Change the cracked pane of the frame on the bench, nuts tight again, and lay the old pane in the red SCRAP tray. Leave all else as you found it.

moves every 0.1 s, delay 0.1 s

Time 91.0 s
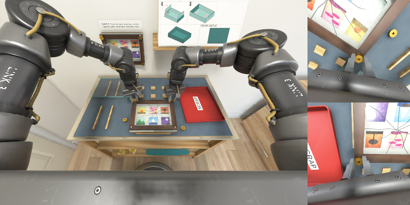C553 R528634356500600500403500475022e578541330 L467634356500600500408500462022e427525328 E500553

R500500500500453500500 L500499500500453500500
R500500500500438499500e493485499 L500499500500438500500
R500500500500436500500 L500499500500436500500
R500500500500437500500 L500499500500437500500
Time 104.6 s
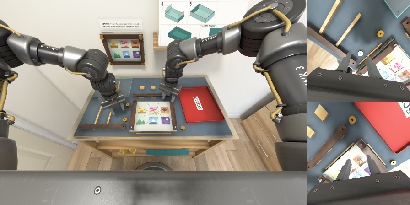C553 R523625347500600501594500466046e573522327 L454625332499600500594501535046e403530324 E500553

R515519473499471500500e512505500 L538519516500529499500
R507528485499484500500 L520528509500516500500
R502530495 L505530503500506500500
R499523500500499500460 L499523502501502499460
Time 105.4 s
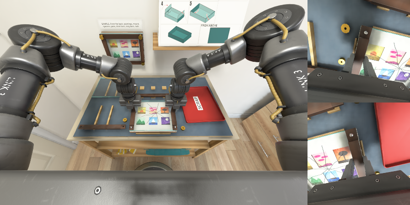C553 R528637338500600500600500500025e576529328 L467637338500600500600500500025e415538329 E500553

hold
R500500500 L500500500
hold
hold
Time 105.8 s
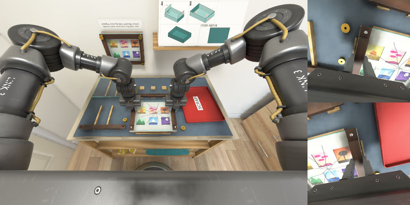C553 R528637338500600500600500500025e576529328 L467637337500600500600500500025e415538329 E500553

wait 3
L500500500
hold
hold
R500496500 L500497500
R500492500 L500493500
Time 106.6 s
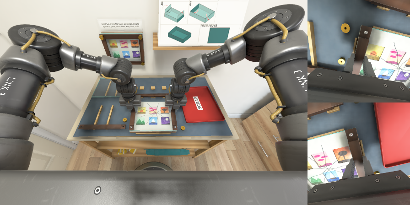C553 R528637338500600500600500500025e576529328 L467637337500600500600500500025e415538329 E500553

R500487500 L500487500
R500485500 L500484499
R500481500 L500481499
R502481498500502500500 L498481500500501500500
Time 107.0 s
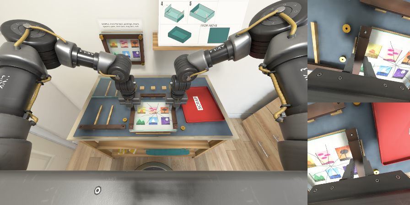C553 R528632338500600500600500500025e577525327 L467632337500600500600500500025e414534328 E500553

R513484493500510500500 L491485500500510500500
R527490487500521500500 L482490500500521500500e484486493
R543495480500532500500e542493488 L472495500500532500500
R552497476500539500500 L467497501500539500500
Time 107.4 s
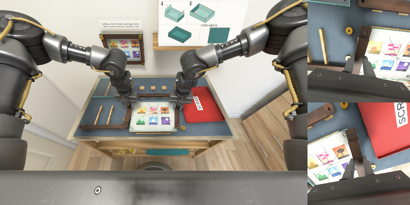C553 R537627334500600501597500477025e586521324 L461627338500600500597500477025e409529325 E500553

R557499473499543500500e557504481 L463498500500543500500
R558499473499544499500e563513478 L462499500500544500500
R558500473499544499500 L462500501500544501500
R557501473500544500500e563519467 L463501501500544501500
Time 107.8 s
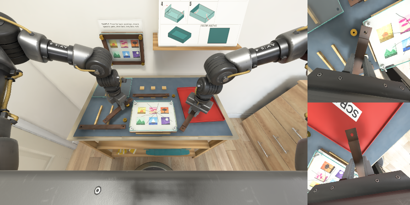C553 R556627325500600500574500433025e604523318 L449627338501600500574500433025e399528322 E500553

R557503473500544500500e562518461 L463502501500544501500
R557507473499543500500 L463504500500544500500
R553515475499540499500 L466510500500540500500
R544525479499534499500 L471518500500534500500e476518491
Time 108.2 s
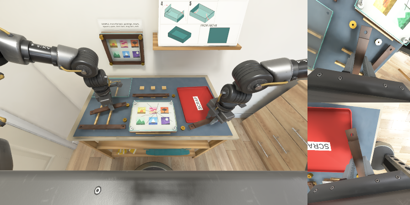C553 R578628315500600500526500403025e627529304 L435628338500600500526500403025e389526316 E500553

R527535487500521499500e523536482 L482527500500521500500
R511539496 L492532501500510500500
R502533500 L498528501
R500523501 L500521500e501520504
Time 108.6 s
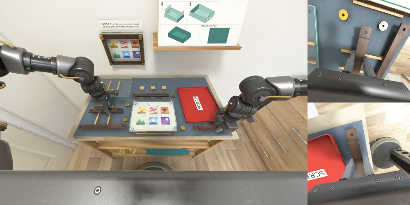C553 R587641311501600500501500400025e638541295 L429638338500600500501500400025e383534315 E500553

R500512500 L500512500e497517501
R499506498500500500521e501509499 L500507499500500500521e496514500
R499502500 L500503500
hold
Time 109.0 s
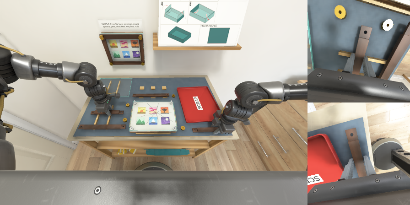C553 R587646311501600500501500400045e638547297 L429643338500600500501500400035e382541316 E500553

hold
R500500500
R500500499
hold
hold
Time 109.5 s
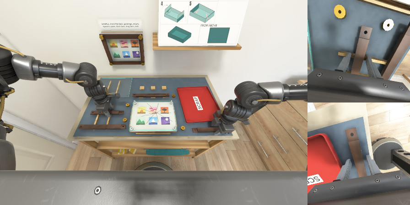C553 R587646311501600500501500400046e638547297 L429643338500600500501500400046e382541316 E500553

hold
R500492500 L500492500
R499483500500498500524 L501483500500498500524
R495470503501490500500 L504473498500490499500
R488463506501479500500 L510469495499479499500
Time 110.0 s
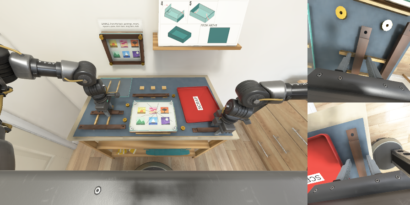C553 R587644311501600500502500400047e638546296 L429640338500600500502500400050e382540315 E500553

R475460514502464499500 L520467491499464498500
R461464520503453498500e466469531 L531471488498453497500
R451473526504446498500e456473538 L539478485499446496500
R446480528504445499500e454480536 L542484484499445496500
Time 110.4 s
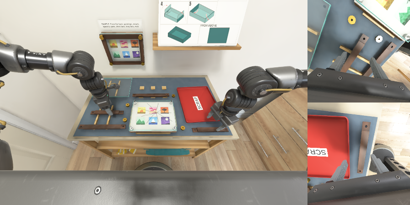C553 R576628316501600504550503413070e627533305 L437628335504600500549498413070e384533316 E500553

R444487529503446500500e455489533 L545489483500445496500
R443491528503447501500e456493529 L546492483500446496500
R442495529503448502500e458496526 L547495483501447496500
R441497529503449503500 L545498483502448497500
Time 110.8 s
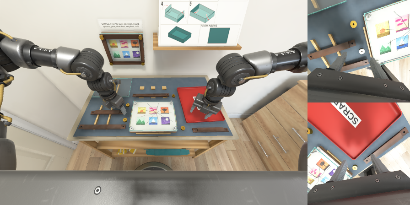C553 R555623327497600507594505467070e610530317 L454623328508600504594494466070e395532321 E500553

R441498529503449503500 L545499484502448498500e555493519
R441499528503449503500 L545500484503448498500e564490517
R442500528502449504500 L544500484503448498500e571486512
R442501527501449504500 L544501482504447498500e579480506
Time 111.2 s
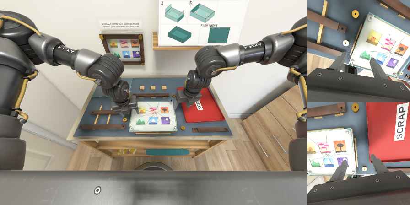C553 R536623337490599506597508525070e598530323 L470623323506599511597492524070e412530326 E500553

R443502527501449504500 L543501483504447499500e581483500
R443503526501448504500 L542502483503447500500e583483492
R443505526500446505500 L542504483503445501500e581488486
R445509523499447505500 L540509484503446501500e573498485
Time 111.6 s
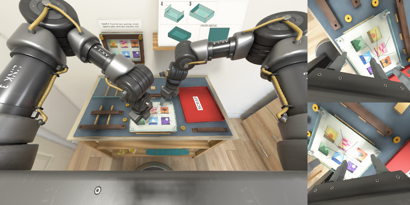C553 R513624347484599498559512580070e578531329 L486624317497598517559488580070e442524327 E500553

R461521514499456503500 L528521490503455501500
R480531504500470502500 L514532498502469501500
R494534498500484501500 L503534503501484501500
R500528497 L501528504500494500500
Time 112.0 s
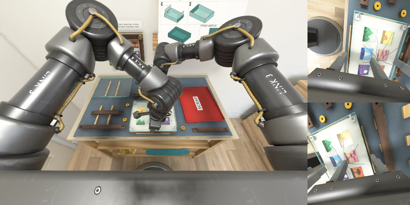C553 R498630353484598486505515599070e556535330 L497631313485598515505485599070e464528324 E500553

R502516498 L501515503
L500506500
hold
hold
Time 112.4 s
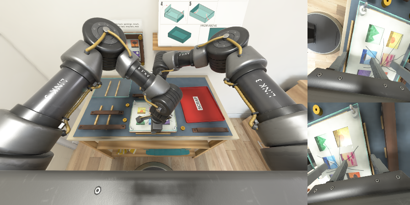C553 R497638352484598485499515599070e555540331 L498638314484598514500485599070e465534325 E500553

hold
R500500497 L500500503
R500500494 L500499505
R500500493 L499499505
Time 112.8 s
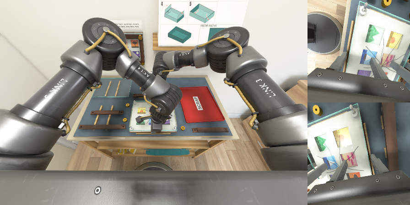C553 R497638351484598485499515599070e556540331 L497638314484598514500485599070e464534325 E500553

R500499495 L500499504
R500500496 L500500504
R500499495 L500500505
R499497495 L500497505
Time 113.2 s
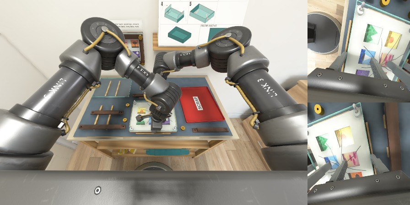C553 R498638350484598486500514599071e556540331 L498638315484598514500486599071e464534325 E500553

R499494495 L499494504
R499490495 L499488504
R499486495 L499485504
R499482495 L500481504
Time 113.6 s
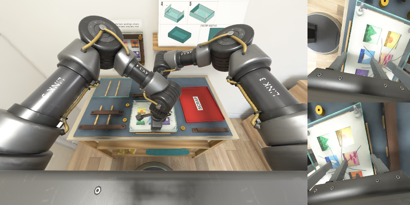C553 R498635350484598487500513599071e557538330 L497636315484598513500487599071e463532325 E500553

R499480495 L500479504
R499480495 L500478504e497479495
R499481495 L500480504
R499487495 L500486504502500500500
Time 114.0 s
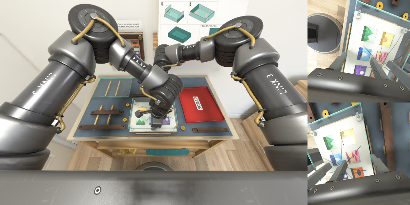C553 R497629350484598487500513599071e558534330 L498629315484598513500487599071e462527324 E500553

L500493504
hold
hold
hold
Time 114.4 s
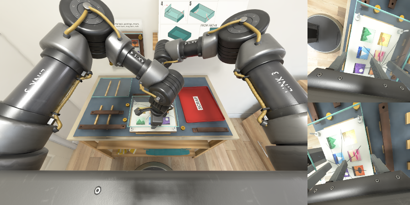C553 R497625350484598487500513599071e558531329 L498626315484598513499487599071e461524323 E500553

hold
hold
B500500499
B500500497
B500500495
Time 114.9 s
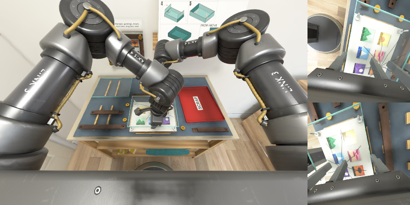C553 R497625350484598487500513599071e558531329 L498626315484598513499487599071e461524323 E500553

B500500493
B500500491
B500500489
B500500488
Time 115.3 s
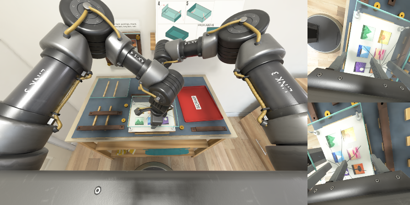C553 R497625350484598487500513599071e558531330 L497626315484598513499487599071e461524323 E500553

B500500486
B500500485
B500500484
B500500483
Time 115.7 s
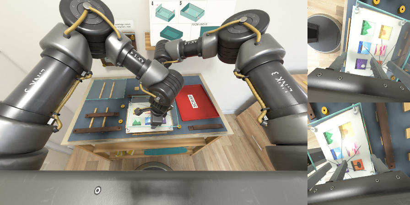C553 R497625350484598487500513599071e558531330 L497626315484598513499487599071e461524323 E500553

B500500482
B500500482
B500500482
B500500482
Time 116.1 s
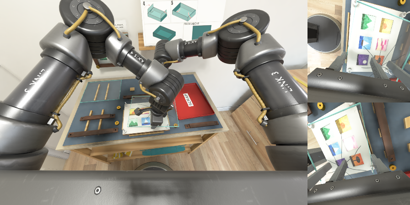C553 R497625350484598487500513599071e558531330 L497626315484598513499487599071e461524323 E500553

B500500481
B500500482
B500500483
B500500484
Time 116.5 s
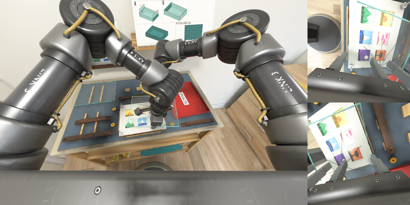C553 R497625350484598487500513599071e558531329 L497626315484598513499487599071e461524323 E500553

B500500485
B500500486
B500500488
B500500490
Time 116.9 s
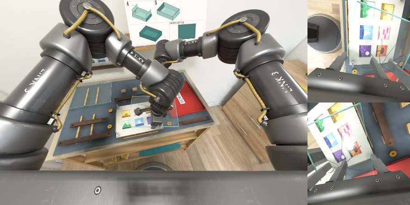C553 R497625350484598487500513599071e558531330 L497626315484598513499487599071e461524323 E500553

B500500491
B500500493
B500500495
hold
